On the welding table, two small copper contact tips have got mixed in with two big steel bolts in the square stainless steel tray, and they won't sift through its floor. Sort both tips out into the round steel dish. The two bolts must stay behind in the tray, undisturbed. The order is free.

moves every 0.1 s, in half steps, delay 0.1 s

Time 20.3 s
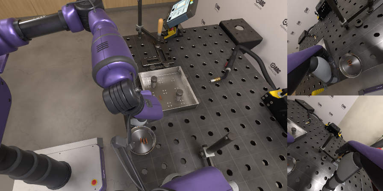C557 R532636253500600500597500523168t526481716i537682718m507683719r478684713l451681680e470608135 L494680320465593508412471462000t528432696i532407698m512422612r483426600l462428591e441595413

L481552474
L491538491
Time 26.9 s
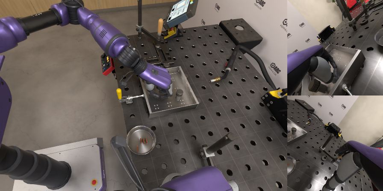C557 R532636253500600500597500523168t526481716i537682718m507683719r478684713l451681680e470609135 L528705380515599498403515520000t530431696i532406699m511424630r483430615l463432604e395623475

Ll501499495
Lm500501494r500500495l501499496
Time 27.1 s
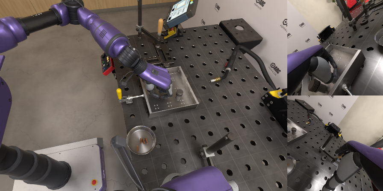C557 R532636253500600500597500523168t526481716i537682718m507683719r478684713l451681680e470609135 L528705380515599498403515520000t530432695i532406698m511424625r483430611l463431601e395623475

Lm500500494r499500495l501499496
Lm500500494r499499495l501499496
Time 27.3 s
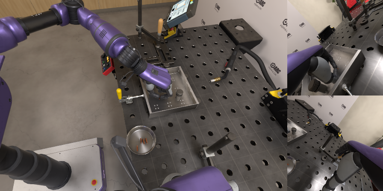C557 R532636253500600500597500523168t526481716i537682718m507683719r478684713l451681680e470609135 L528705380515599498403515520000t530432695i532406698m511425622r483430609l463430598e395623475

Lm500500495r500499495l501499496
Lm500500495r500499495l500499496
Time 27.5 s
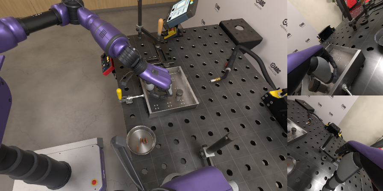C557 R532636253500600500597500523168t526481716i537682718m507683719r478684713l451681680e470609135 L528705380515599498403515520000t529432695i532406698m511425618r483430606l463430595e395623475

L497496500
L497490500m500499496r499498497l500499497
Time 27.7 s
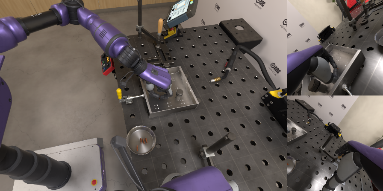C557 R532636253500600500597500523168t526481716i537682718m507683719r478684713l451681680e470609135 L528705380515599498403515520000t529432695i532406698m512424615r483429603l462429593e395623475

L498476499
L498462499m500498498r499497498e517482490
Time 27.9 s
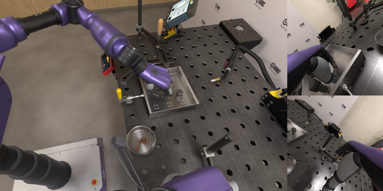C557 R532636253500600500597500523168t526481716i537682718m507683719r478684713l451681680e470609135 L528703380515599498403516520000t529432695i532407698m512424614r483428601l462428592e395622475

L497448498
L497436498
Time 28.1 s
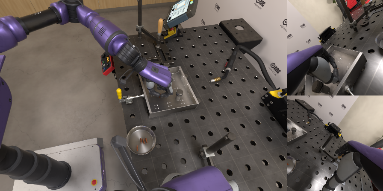C557 R532636253500600500597500523168t526481716i537682718m507683719r478684713l451681680e470609135 L528698380516599498403516520000t529432695i532407698m512422613r482427601l462428591e395619475

L497420498
L495408494502498501500e522458486
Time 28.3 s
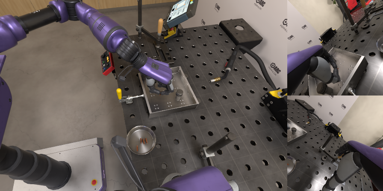C557 R532636253500600500597500523168t526481716i537682718m507683719r478684713l451681680e470609135 L528690380516599498403516520000t529432695i532407698m512422613r482426601l462428591e395616476

L487406476499494504500e533454477
L474414450499486509500e547458465
